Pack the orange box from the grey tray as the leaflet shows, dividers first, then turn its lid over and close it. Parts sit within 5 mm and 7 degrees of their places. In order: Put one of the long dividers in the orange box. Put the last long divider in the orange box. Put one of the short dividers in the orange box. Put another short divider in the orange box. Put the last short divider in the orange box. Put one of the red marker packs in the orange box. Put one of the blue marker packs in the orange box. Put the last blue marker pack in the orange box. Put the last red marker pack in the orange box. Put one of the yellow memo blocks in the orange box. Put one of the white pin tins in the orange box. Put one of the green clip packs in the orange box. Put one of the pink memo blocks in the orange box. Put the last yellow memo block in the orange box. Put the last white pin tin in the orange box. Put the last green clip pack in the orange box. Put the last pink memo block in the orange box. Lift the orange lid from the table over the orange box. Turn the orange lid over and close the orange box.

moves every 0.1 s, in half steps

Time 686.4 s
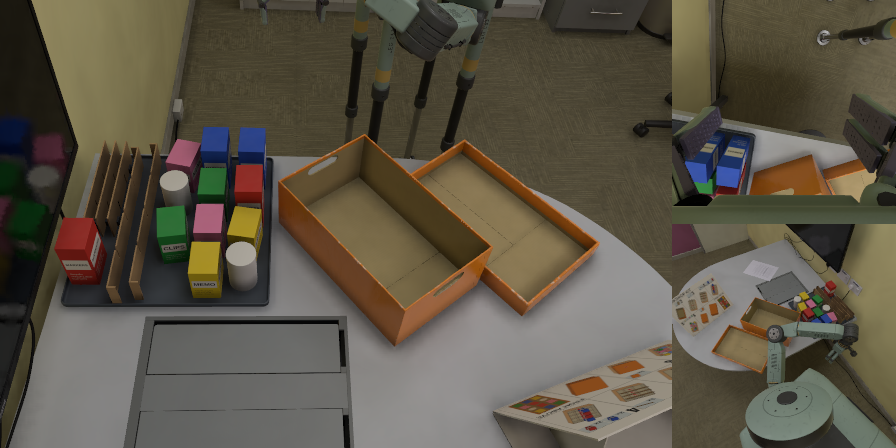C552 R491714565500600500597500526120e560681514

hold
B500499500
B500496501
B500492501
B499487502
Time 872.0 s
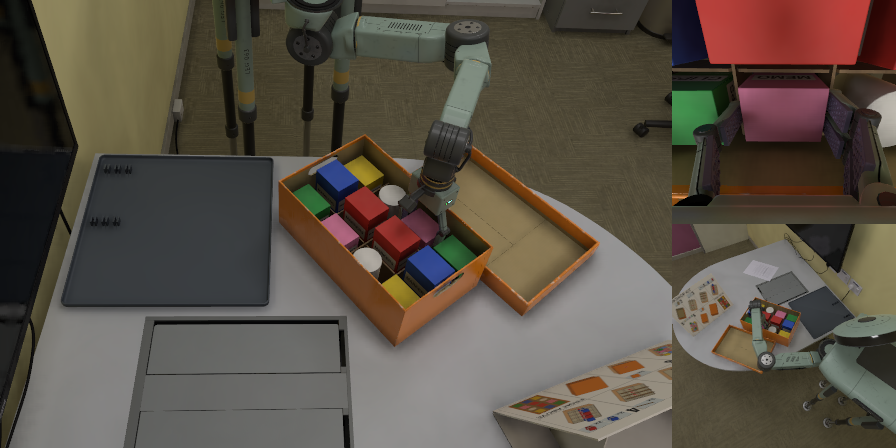C552 R566754447500600500436500577081e588703534

R500486500
R500458500
R500432500
R500418500
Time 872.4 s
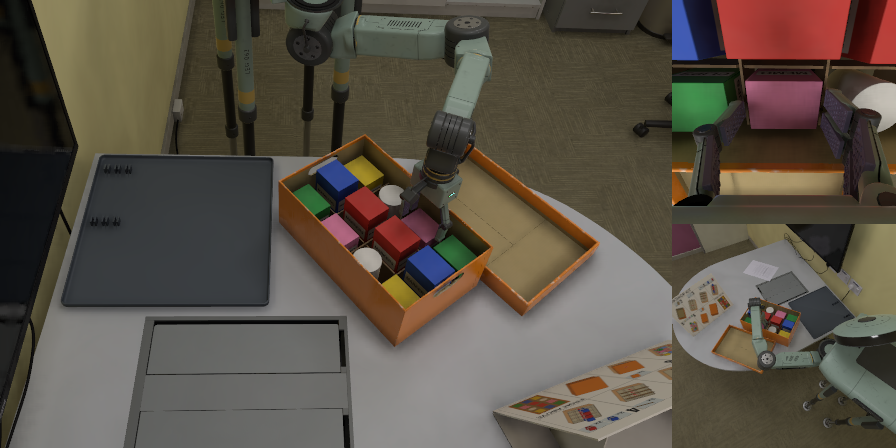C552 R566747447500600500436500577081e587700534

R506414504500496500500
R515410508502490499500
R530424519502480499500
R545454527500468500500
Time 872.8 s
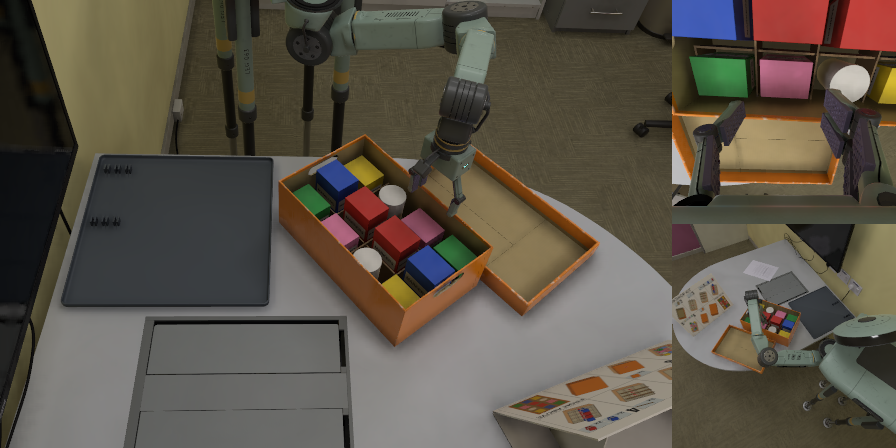C552 R569729448500600500431500572081e585691534

R557484534500462500500
R560504534500460500500
R559512537500458500500
R558514535500460500500
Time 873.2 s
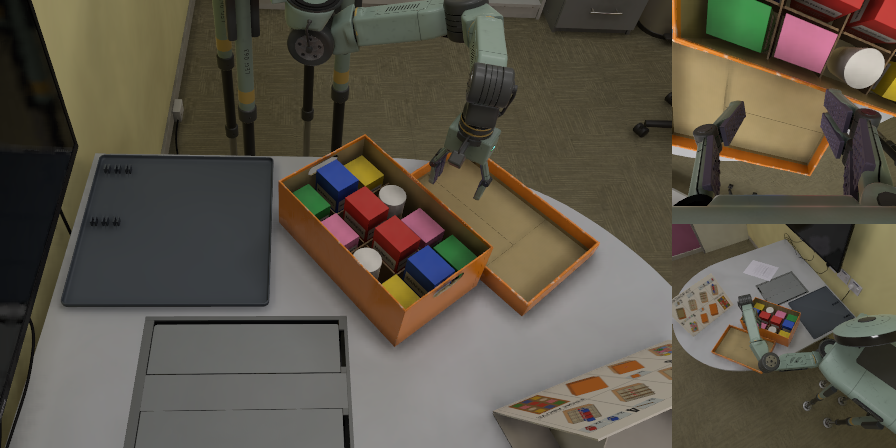C552 R581728456500600500413500550081e587690543

R559514537500460500500
R561514536500460500500
R561514536500458500500
R560514534502458499500
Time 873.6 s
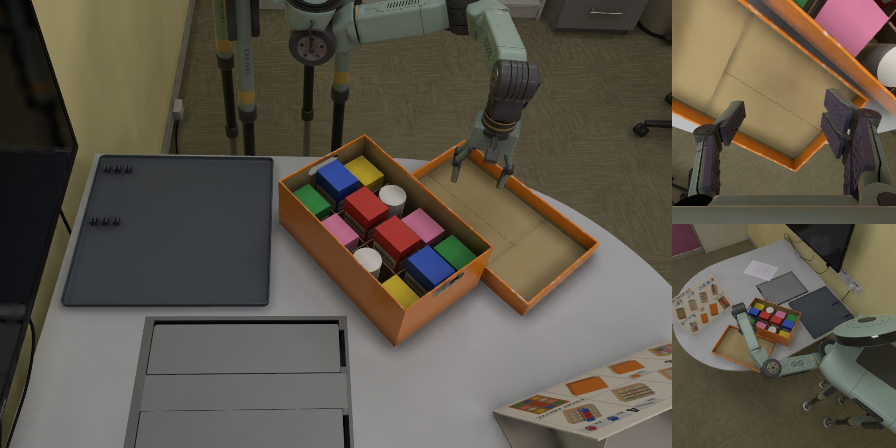C552 R593731463500600500403500523081e588691551

R558514535502460499500
R559514537500460500500
R559514537500460500500
R560514534500460500500
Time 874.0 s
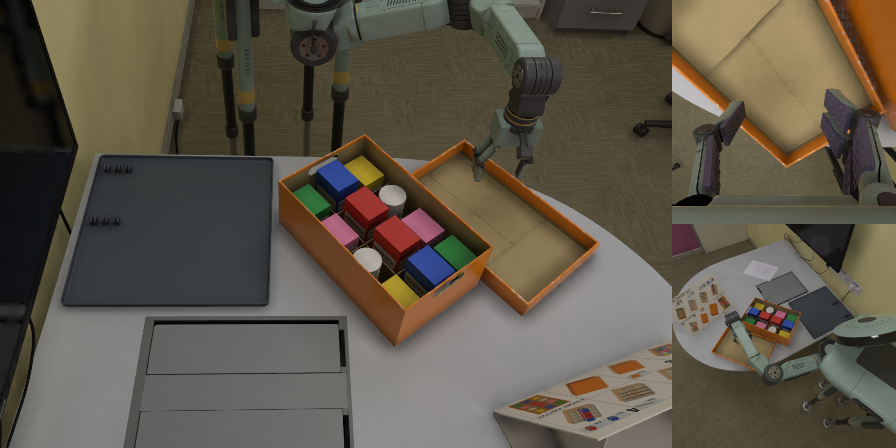C552 R606734471500600500400500493081e589691558

R557514534500460500500
R559514537500460500500
R559514537502460499500
R560512534501460497500
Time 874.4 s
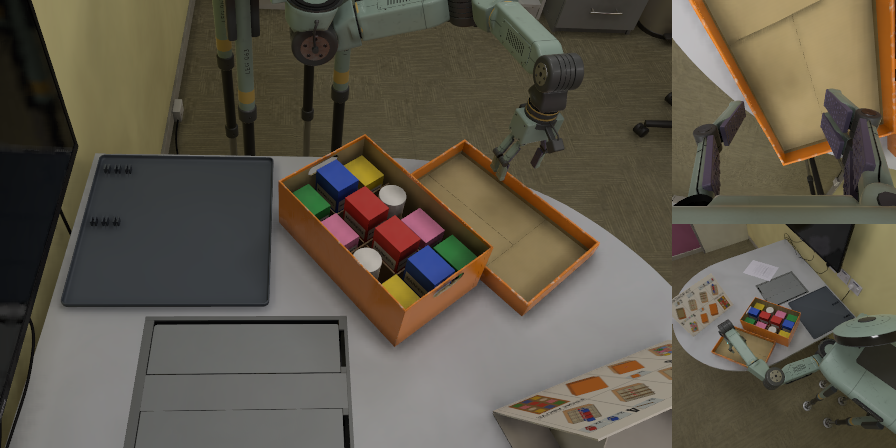C552 R618737478499600500407499464081e590692562

R557512534499460498500
R558512535500460500500
R551512530500466500500
R539510523500474500500
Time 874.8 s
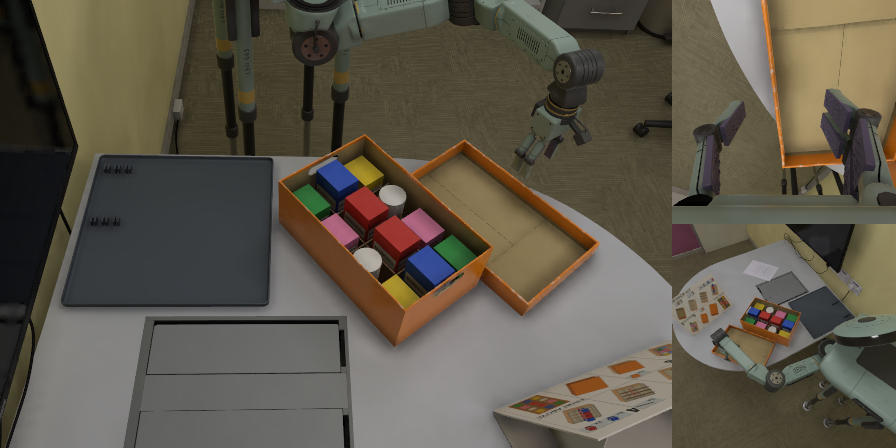C552 R630739485499600500420499440081e590693565

R523506515502484499500
hold
hold
R499500498499500498500
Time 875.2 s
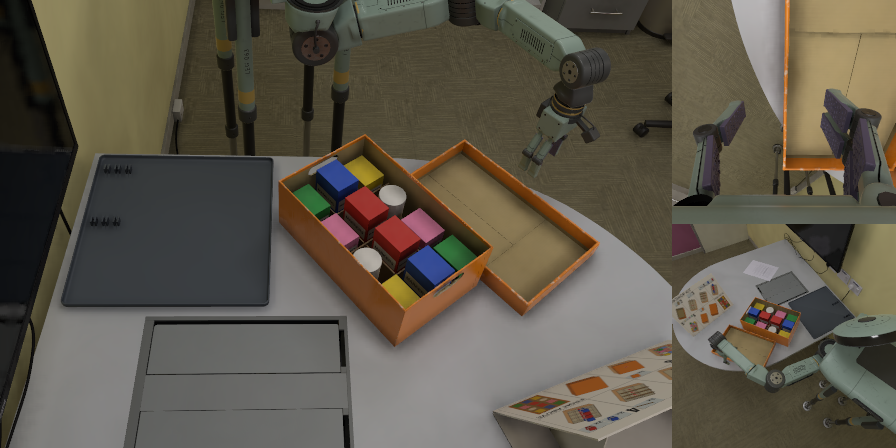C552 R633740487500600501425500434081e590694565

hold
hold
R500500500500500500460
R500500500500500500460
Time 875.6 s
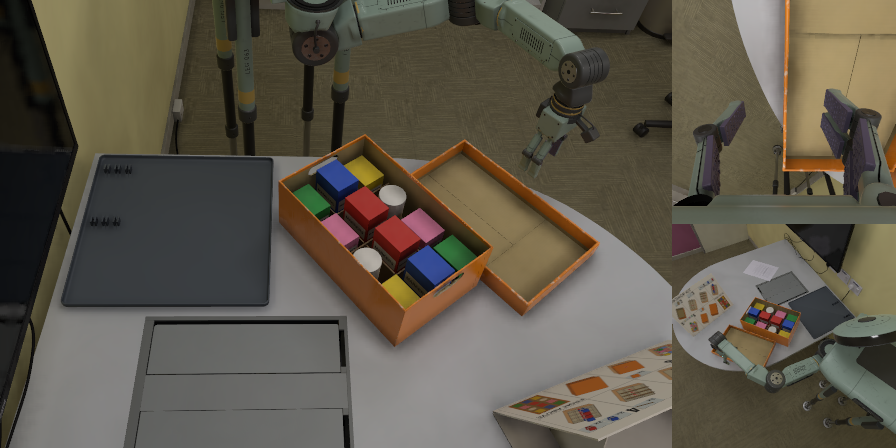C552 R633740487500600500425500434081e590694565

R500500500500500500460
R500500500500500500460
R500500500500500500460
R500500500500500500462
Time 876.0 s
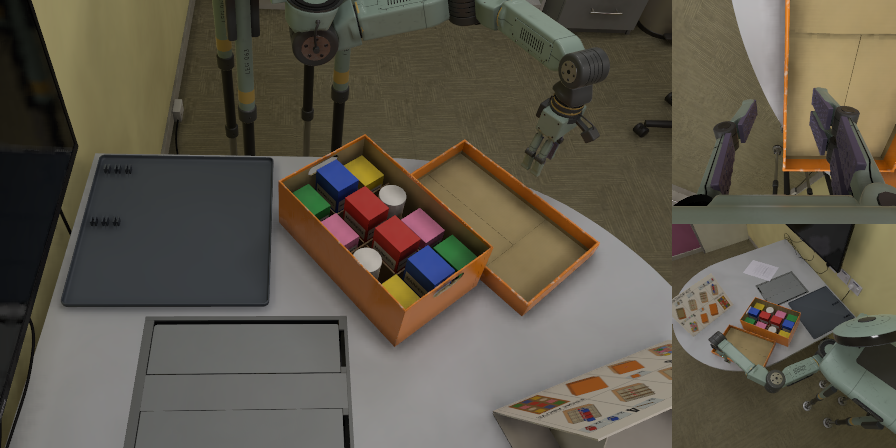C552 R633740487500600500425500434053e590694565

hold
hold
hold
hold
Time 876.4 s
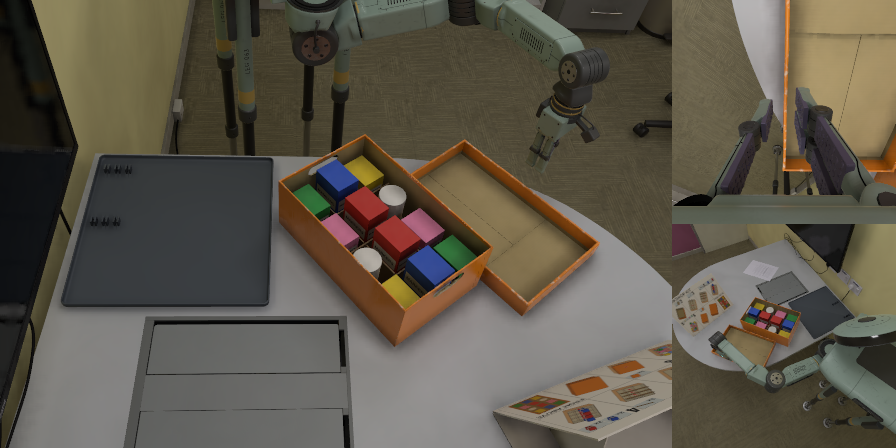C552 R633740487500600500425500434024e590694565

R499514498
R499540498
R500566496500502500500
R500586496
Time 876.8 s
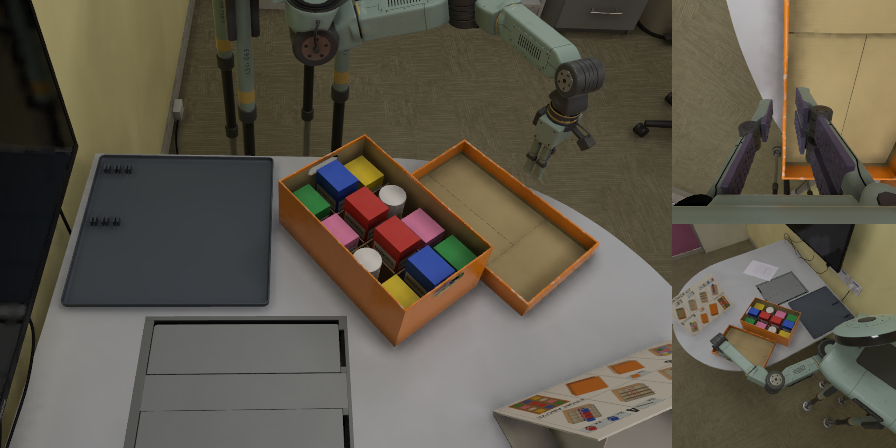C552 R633747486500600500424500435024e591697566

R500584496
R500576500
R500558500
R500550500
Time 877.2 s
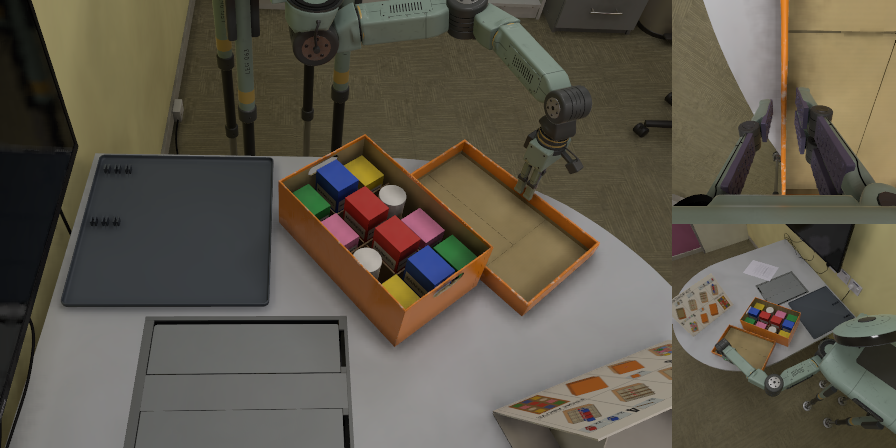C552 R633763486500600500424500435024e593704567

R500534500
hold
hold
hold
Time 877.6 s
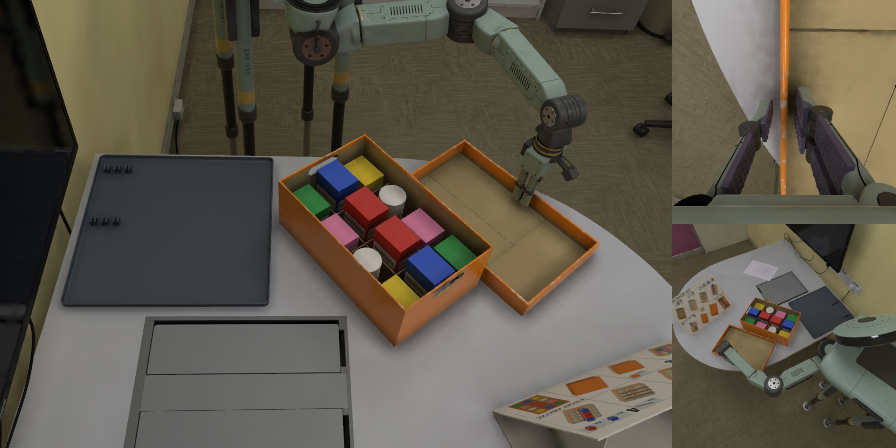C552 R633767486500600500424500435024e593706567

hold
R500500500500500500476
hold
hold
hold
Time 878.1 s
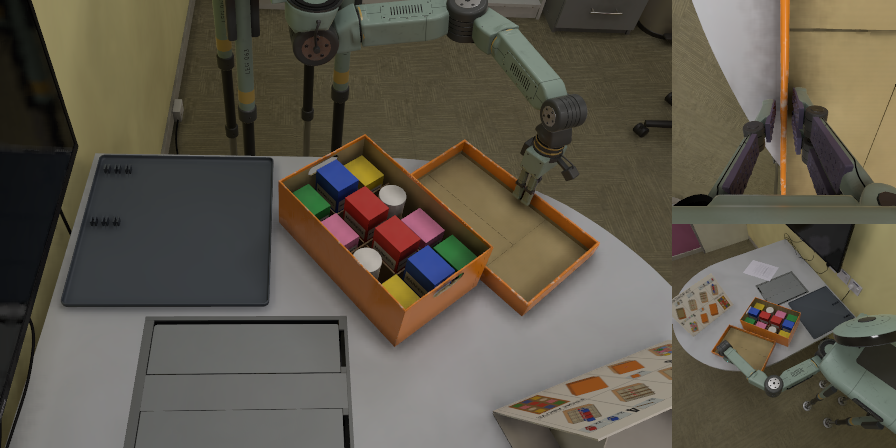C552 R633767486500600500424500435017e593706567

hold
hold
hold
hold
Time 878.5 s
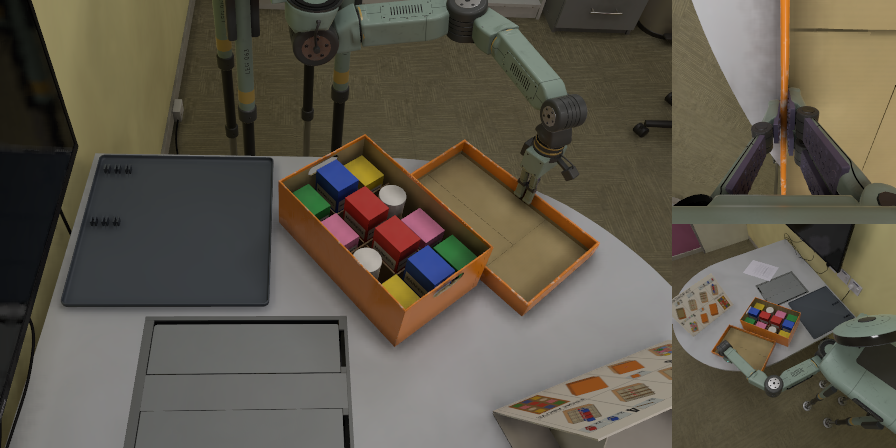C552 R633767486500600500424500435005e593706567

hold
hold
R500472500
R500442500
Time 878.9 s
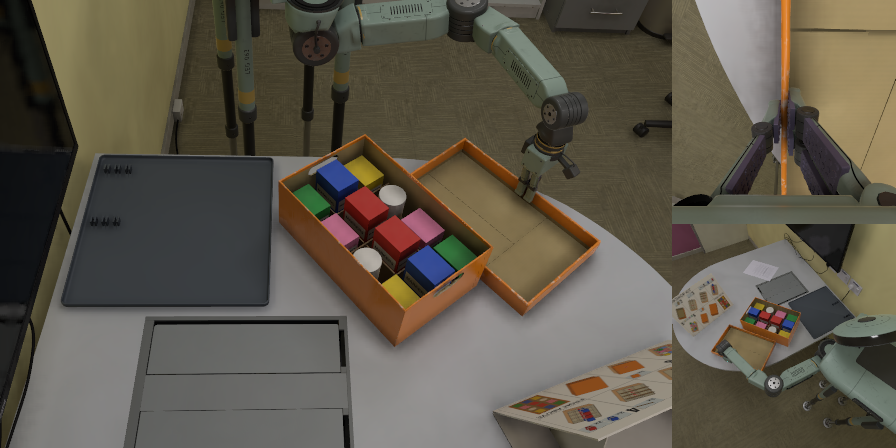C552 R633766486500600500424500435005e593706567

R500418500
R500410500
R500408500
R499406498
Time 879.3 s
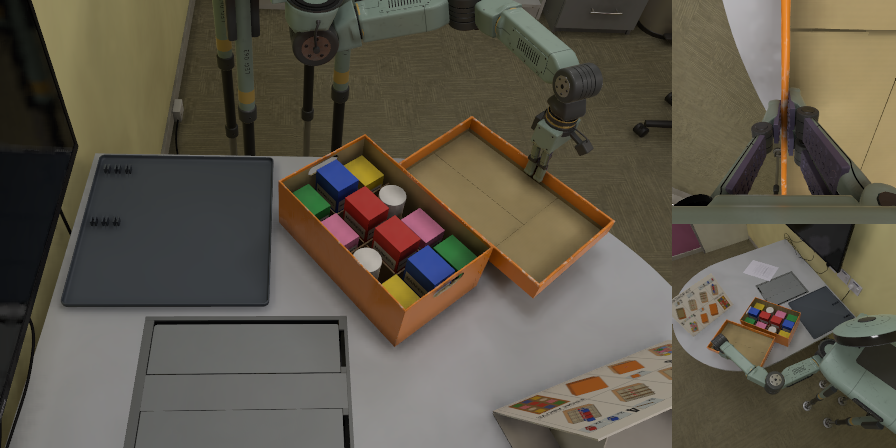C552 R633746486501600500424501435005e591697566

R499408498
R494410496
R472416489
R445432481
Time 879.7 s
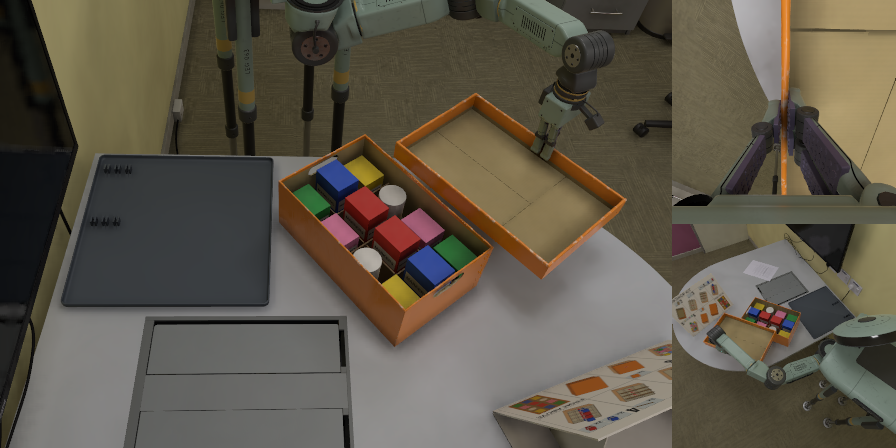C552 R629728485501600500424501435005e588688563

R418460472
R402484467499502503500
R396498468e499496503
R395500466499502503500
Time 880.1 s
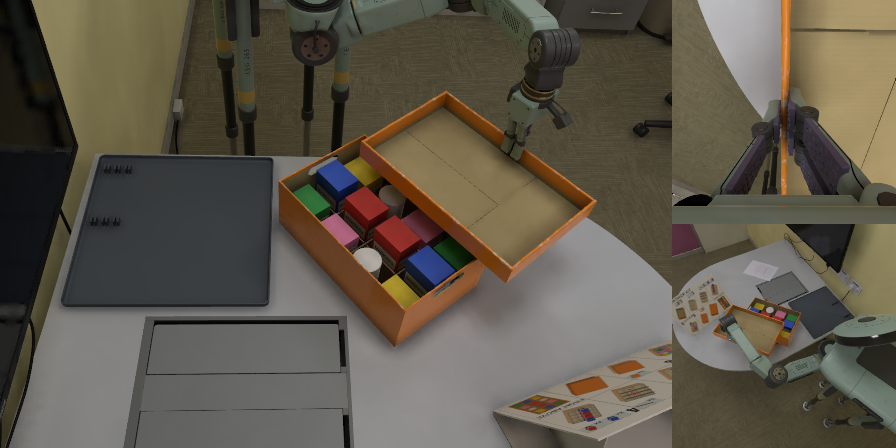C552 R609724478501600500424501435005e586684563

R394500464
R392500463499502503500
R392500463
R394500464
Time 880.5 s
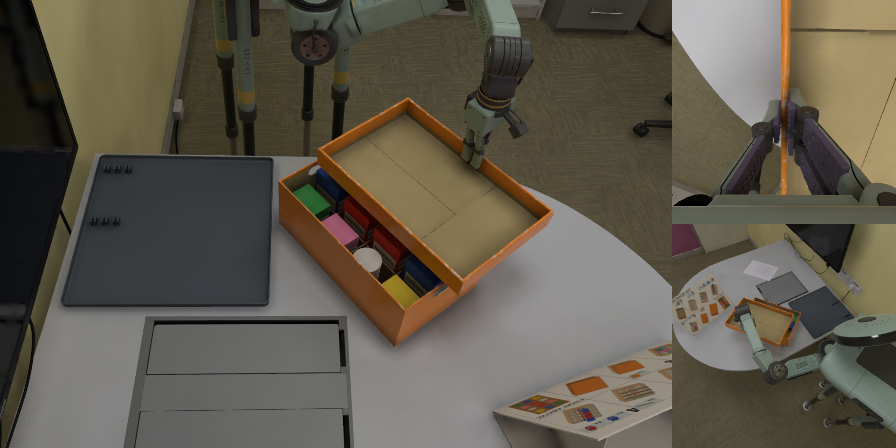C552 R587725470501600500423501436005e585681560

R394500464499502503500e499502462
R405506468e506520459
R433520478e509524469
R465532489
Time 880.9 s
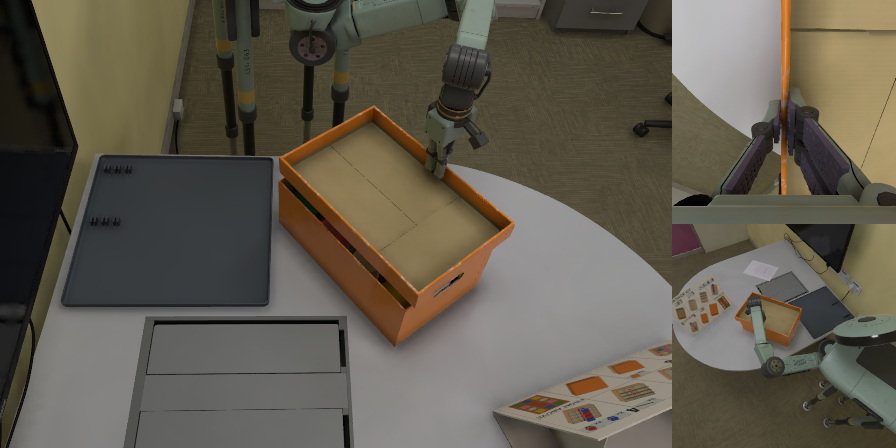C552 R570727465501600501423501436005e585683552

R487534496
R496530497
R499516498
R500506500
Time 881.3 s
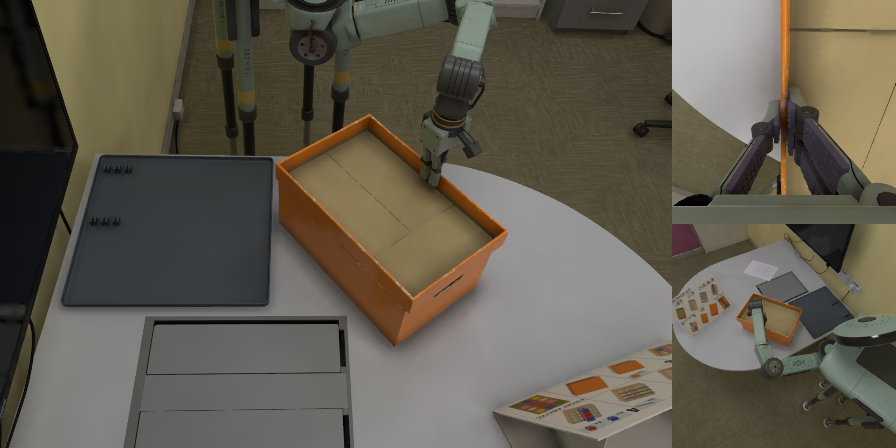C552 R568732464500600500423500436005e587685552

hold
hold
R501474502500500500540
R501446502499500503540
R505432504491500509540
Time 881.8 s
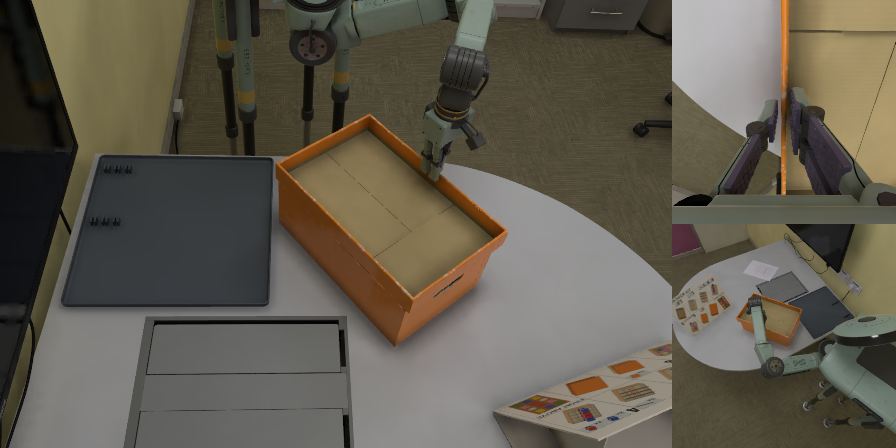C552 R569725465499600499423498437017e586683552

R511438508486500516540
R518462513480500526540
R519484515477500530536
R519498515477500530500
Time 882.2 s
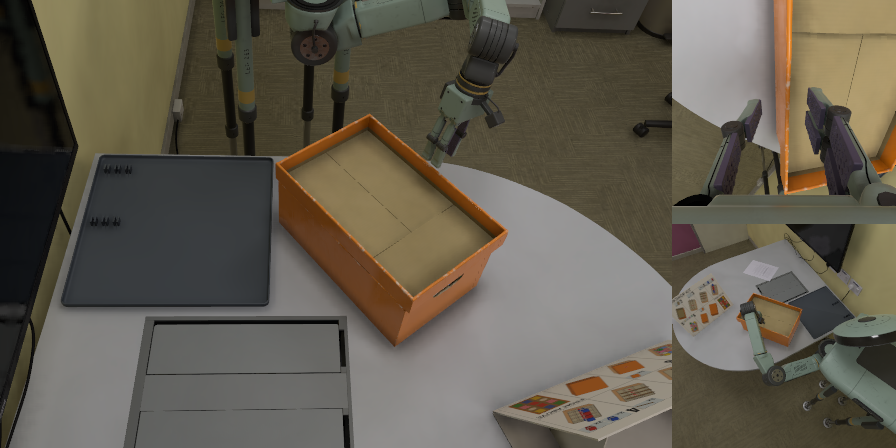C552 R571718467484598486425479438048e588688560

R518498513475500531500
R518498513475500531500
R519498515475500531500
R519498515475500531500
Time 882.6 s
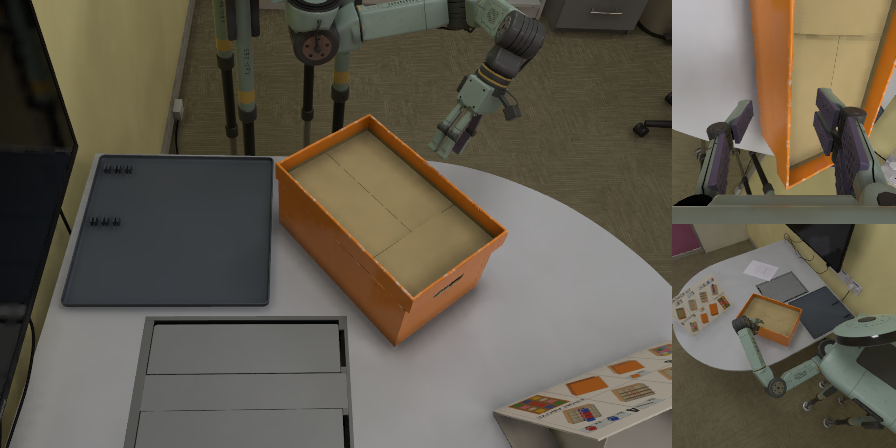C552 R575718470463588470432452444066e592701570

R516498514475500531500
R516498514477500530500
R519496515475500531500
R519496515475500531500
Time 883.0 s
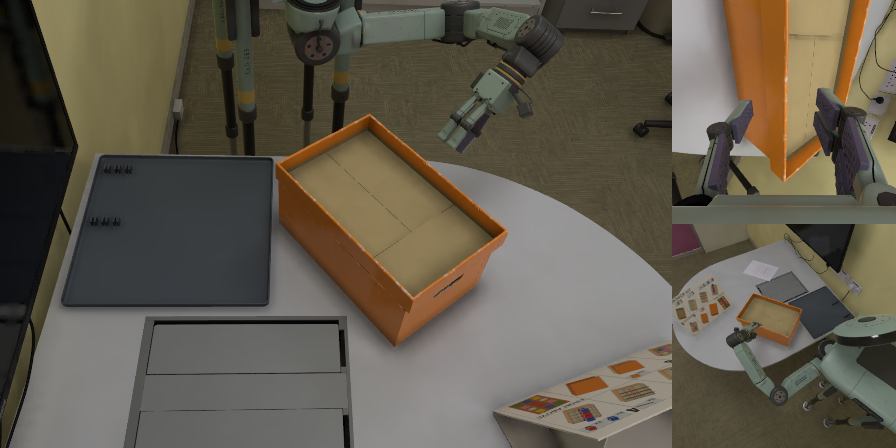C552 R579717473446571455445430455066e593716577

R519498515475500531500
R518500513475500531500
R514506511475500531500
R507520505477500530500
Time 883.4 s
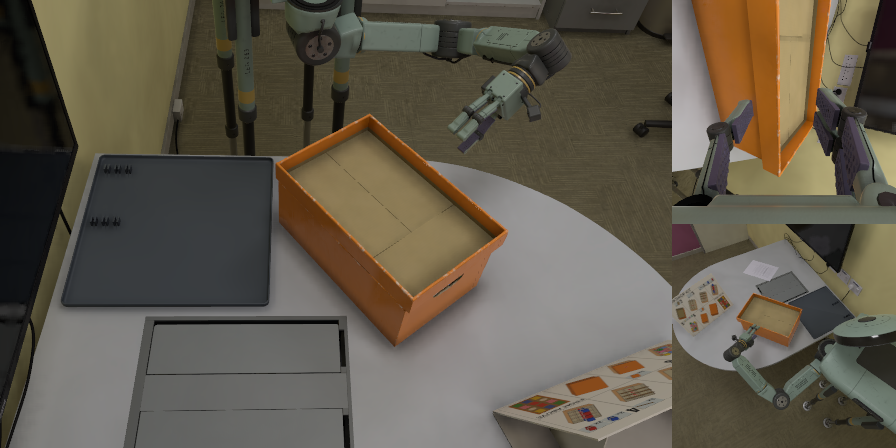C552 R582717476431546443465411471066e591732581

R500536500475500531500
R496546497475500531500
R493552495475500531500
R492550493476500528500
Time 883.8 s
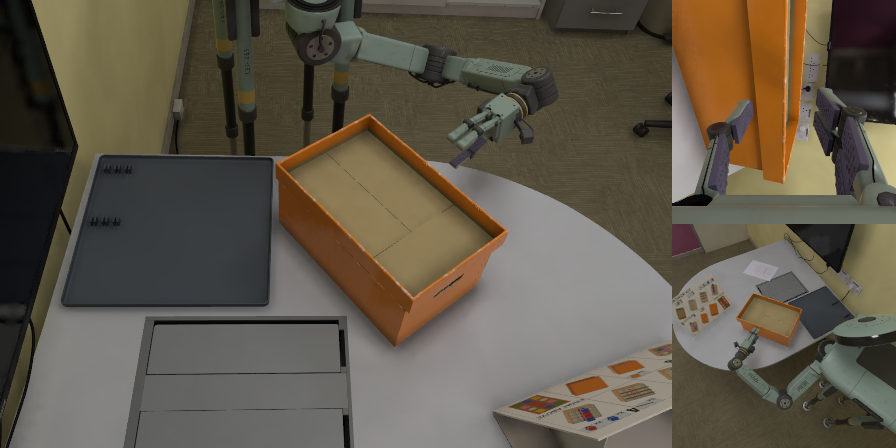C552 R582727475424519437486402488066e585753582

R493548495478500527500
R495540496482500522500
R496528497488500515500
R497514499
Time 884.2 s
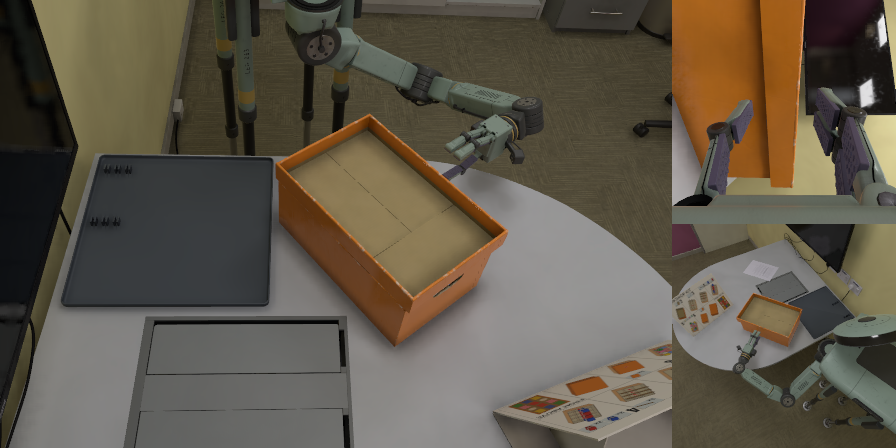C552 R581734474423500436500400500066e578768580

hold
R500500500500500500500
hold
R498500496
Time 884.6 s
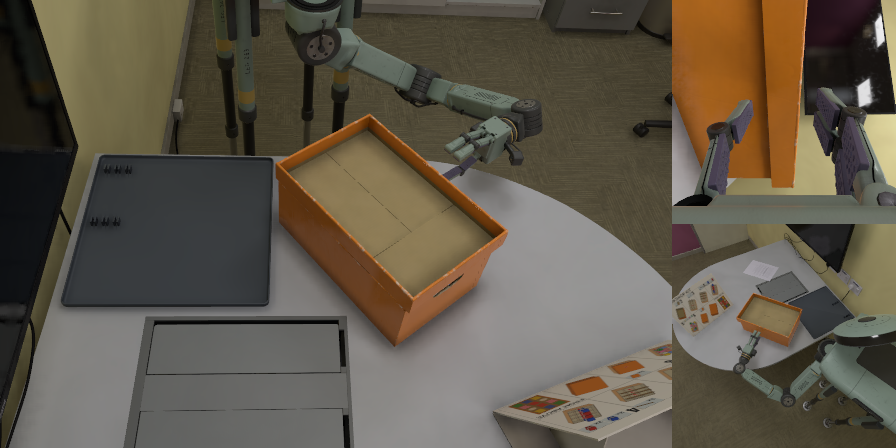C552 R580735474423500436500400500066e577769580

R485500488
R468500476
R463500472
R466500472
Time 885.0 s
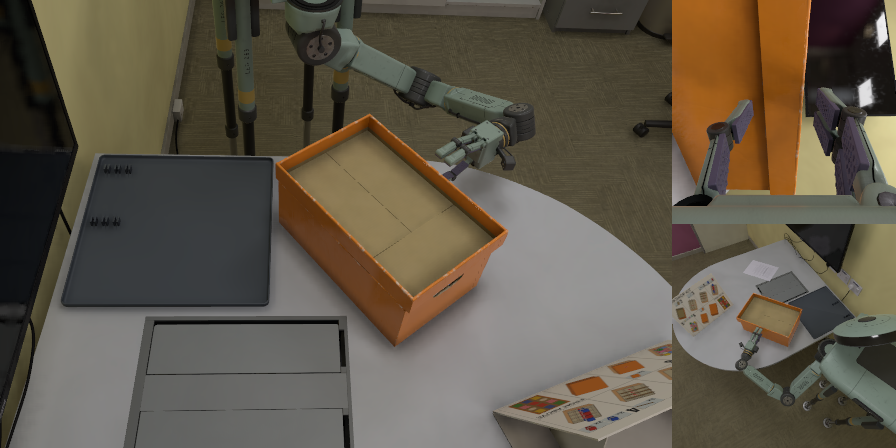C552 R575734470423500436500400500066e577770579

R473500478
R478500482
R488500490
hold
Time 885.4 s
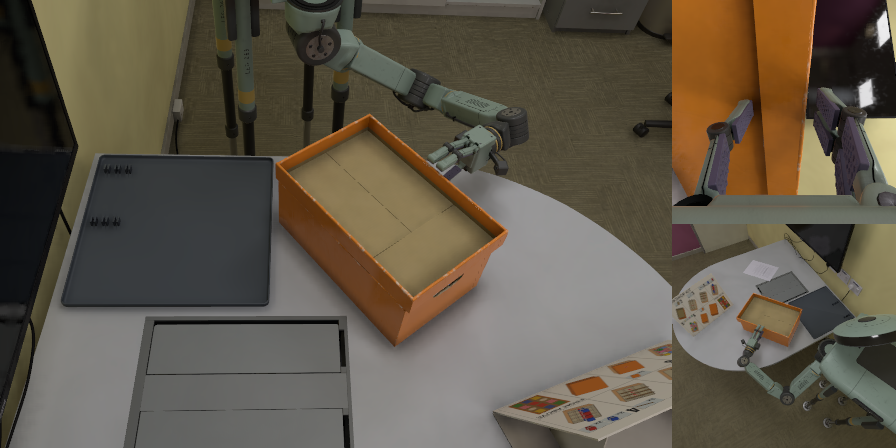C552 R571735466423500436500400500066e577771577

R500500500
hold
R500500500500500500460
R500500500500500500460
R500500500500500500460
R500500500500500500460
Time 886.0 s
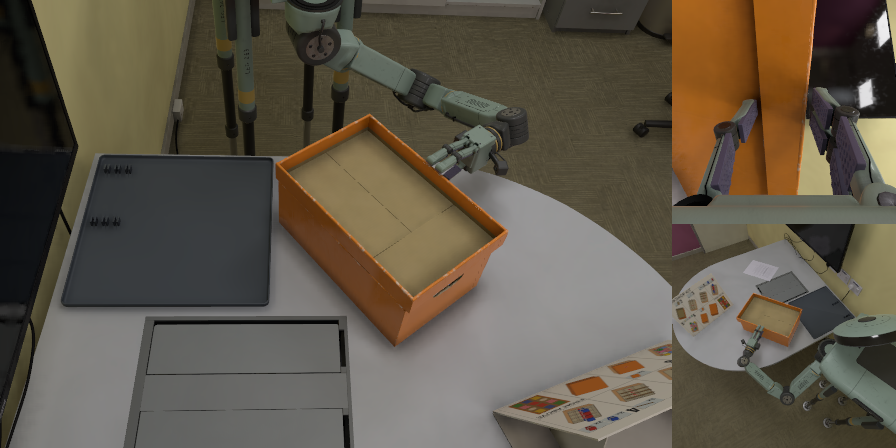C552 R571735466423500436500400500057e577771577

R500500500500500500460
R500500500500500500460
R500500500500500500490
R500500500500500500490
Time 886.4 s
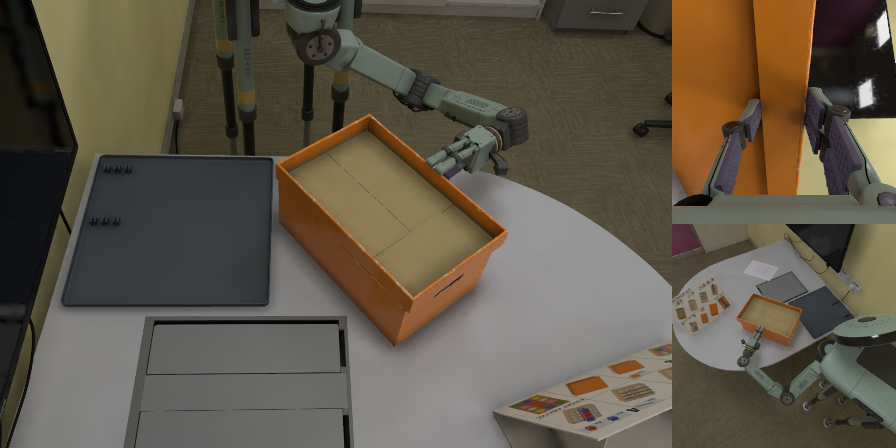C552 R571735466423500436500400500046e577771577

R500500500500500500490
hold
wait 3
R500470500504500503500
R500438500508500507500
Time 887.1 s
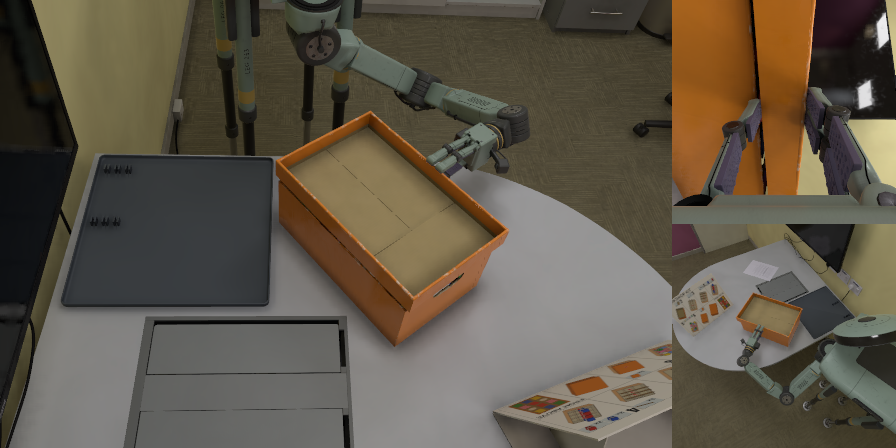C552 R571731466423501436501400498046e578770577

R500418500517500516500
R500420500525500523500
R500422500530500528500
R500426500530500528500
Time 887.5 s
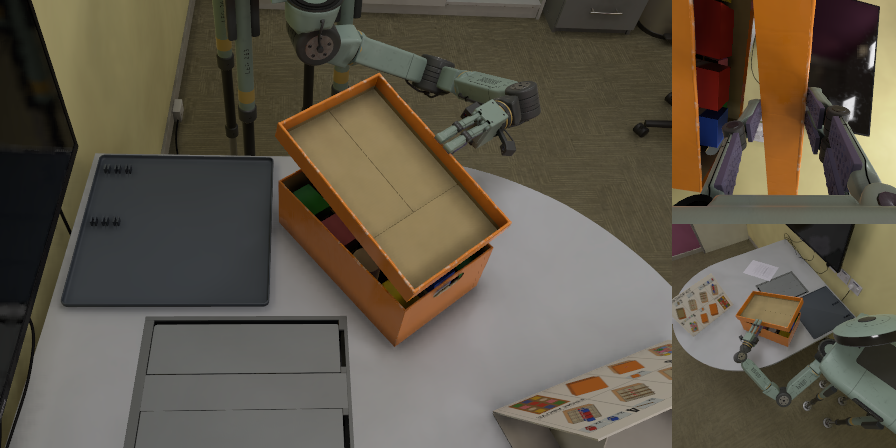C552 R571716466423501436514403482046e584758578

R500432500529500526500
R500436500529498526500
R500442500529498526500
R500444500530500528500
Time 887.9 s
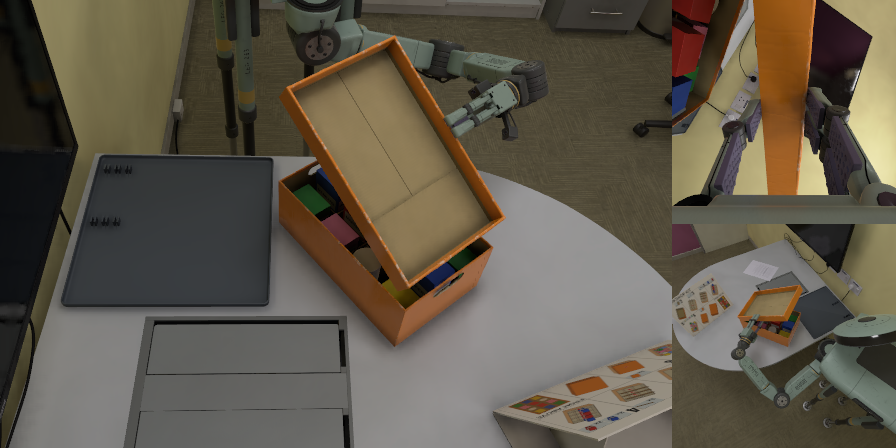C552 R571702466423501436533415458046e588746579

R499446498529500526500
R499450498529500526500
R500454500529500526500
R500460500530500528500
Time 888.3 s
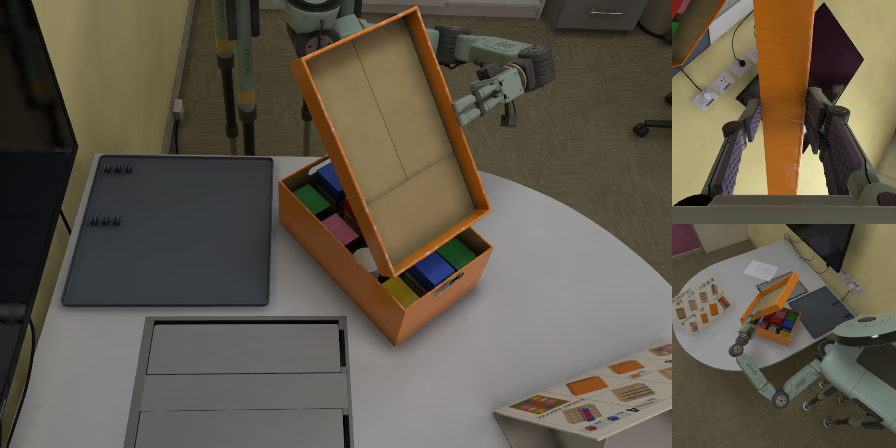C552 R571692466423501437547434441046e591735580

R500464500529498526500
R500466500529498526500
R500470500529500526500
R500476500530500528500
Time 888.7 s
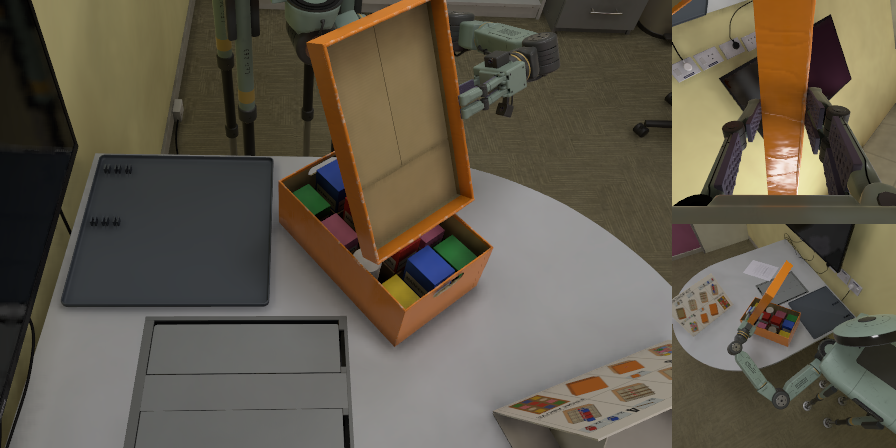C552 R570686466423501436556455431046e592726581

R500482500529500526500
R500486500529500526500
R499492498529500526500
R499496498529500526500
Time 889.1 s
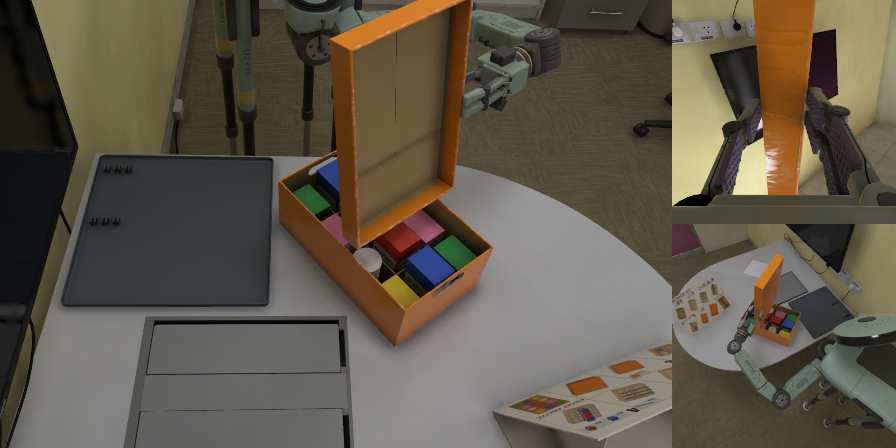C552 R570683466423501437562482424046e591720583

R498498501529500526500
R500498500530500528500
R500500500529500526500
R500502500531500525500
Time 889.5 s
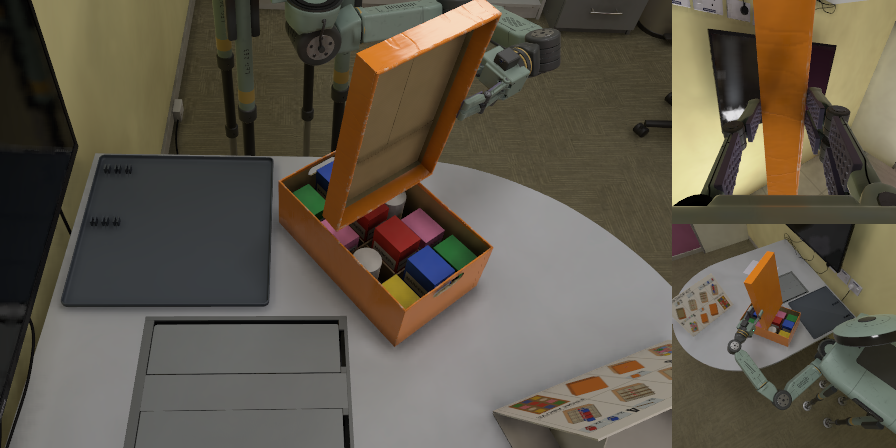C552 R570683466423500437563514423046e591715585

R500506500531500525500
R499510498529500526500
R499514498530500528500
R498520501529500526500
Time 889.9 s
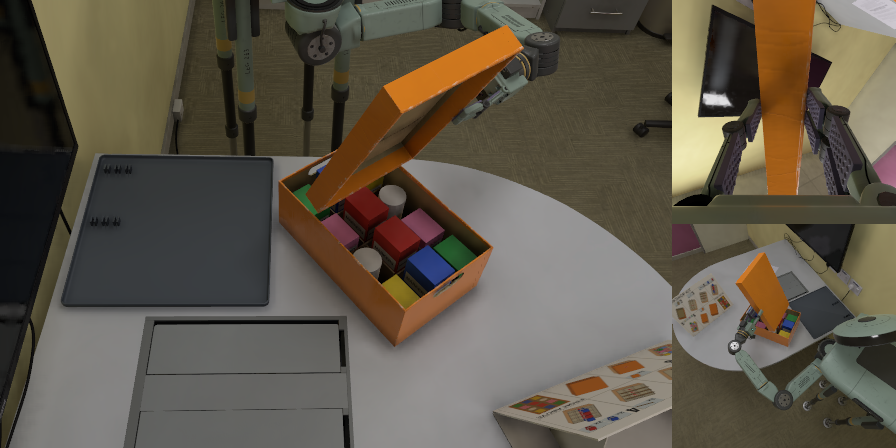C552 R570685466423500437557543430046e590711586

R498526501531500525500
R500530500531500525500
R499534498531502527500
R500536500529500526500
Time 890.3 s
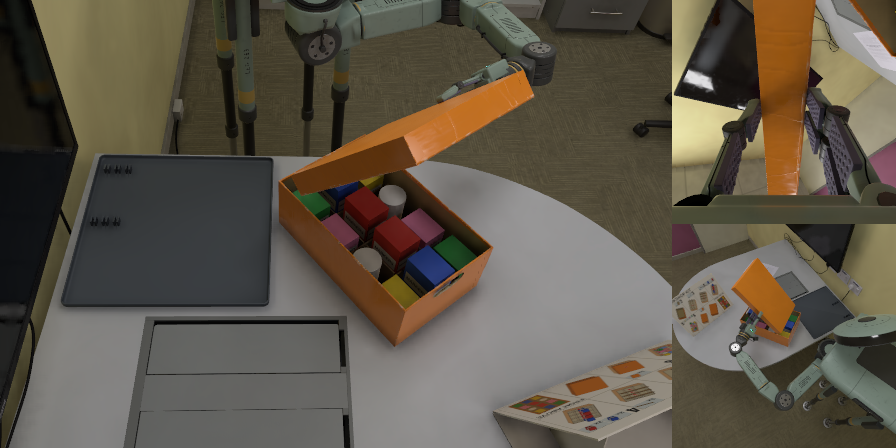C552 R570692465422500437547567442046e589709588

R500542500529500526500
R500548500531500525500
R499550498531500525500
R500552500529500526500
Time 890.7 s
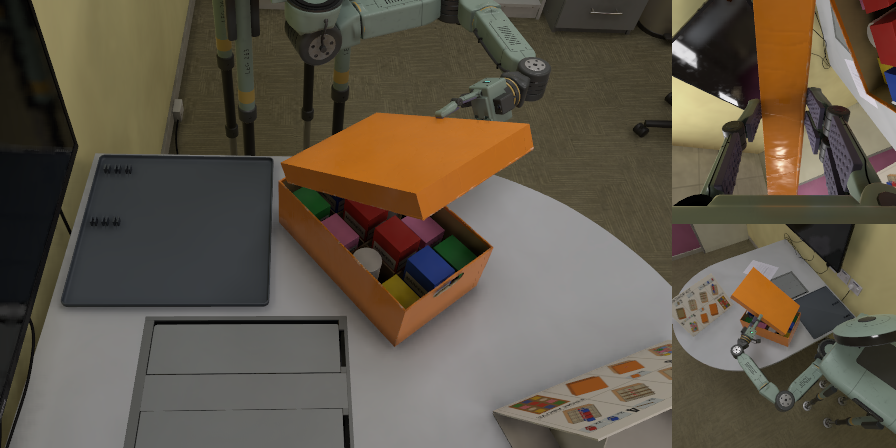C552 R570702465423500437533585460046e589709590

R500556500529500526500
R497560499531502525500e499488498
R497564499531500527500e497472495
R497566499531500525500e497466490
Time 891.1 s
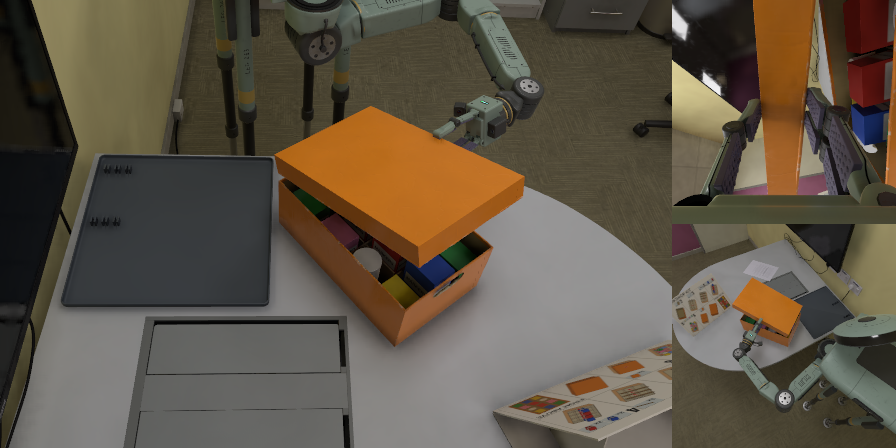C552 R570715465422500437516597480046e588707589

R500568500531500525500e500474487
R500568500528500524500e503490485
R500566500521500519500e503494485
R500558500515500512500e503496485
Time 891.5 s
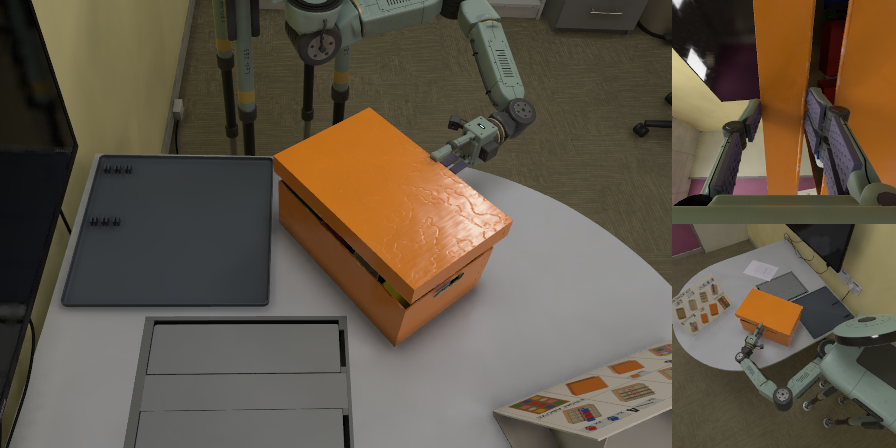C552 R569729465422499437501600498046e589703587

R500532500e502494490
R500510500
hold
hold
R500506500
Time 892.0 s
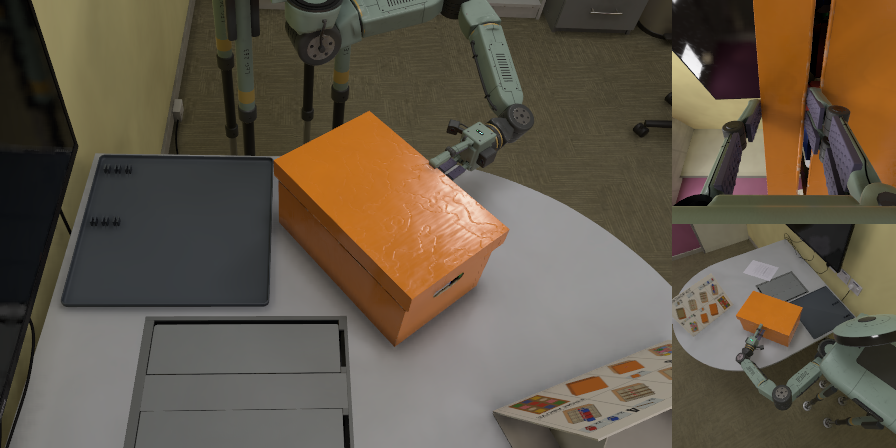C552 R570731465422500437500600500046e589702585

R500514500
R500518500499500503500
R500518500
R499516503
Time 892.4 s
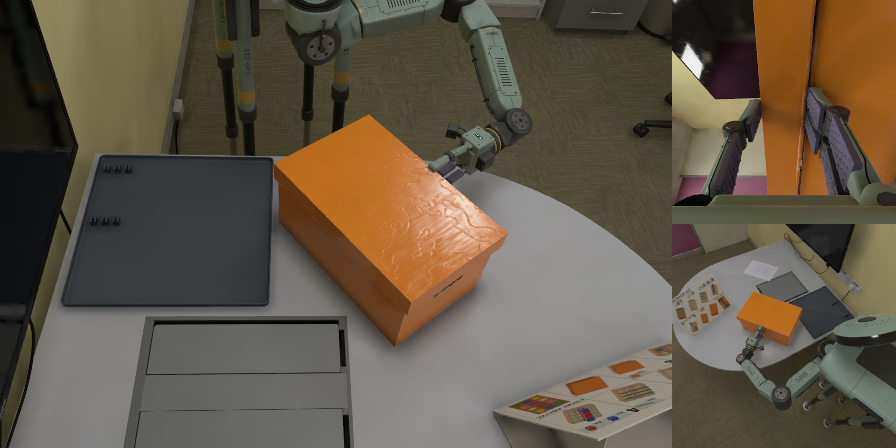C552 R570735465422500437500600500046e590705585

R498512501
R500508500
hold
hold
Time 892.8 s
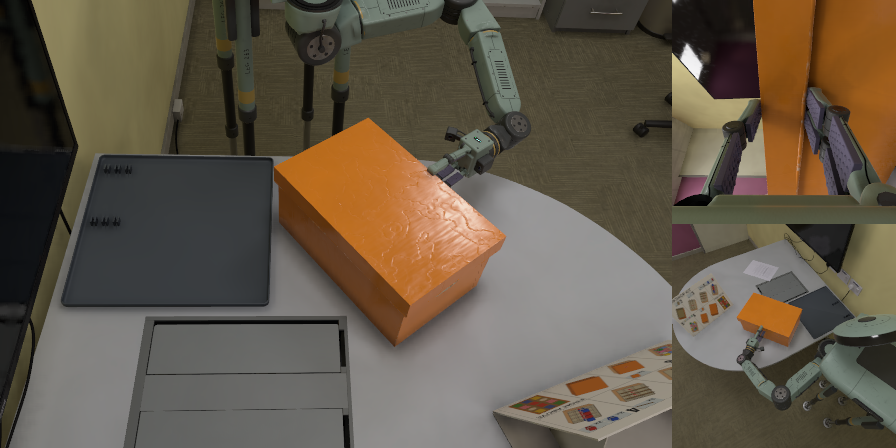C552 R570737465422500437500600500046e590706585

hold
R500514500
R500528500
R500538500
R500534500
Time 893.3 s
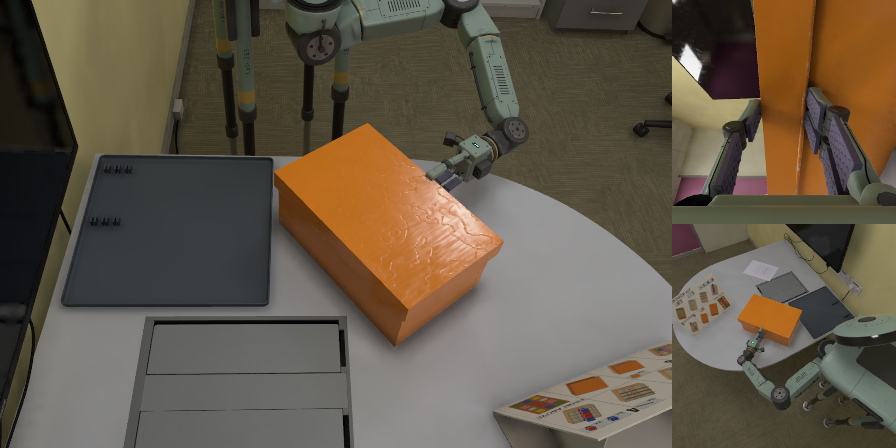C552 R570741465422500437500600500046e590709584

R500528500
R500520500
hold
hold
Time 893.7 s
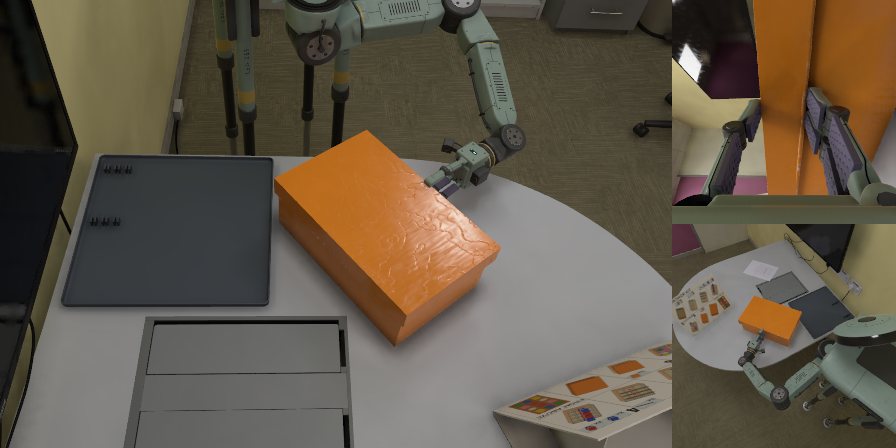C552 R569746465422499437499600500046e591712584

R500504500502500499516
hold
R500502500500500500500
hold
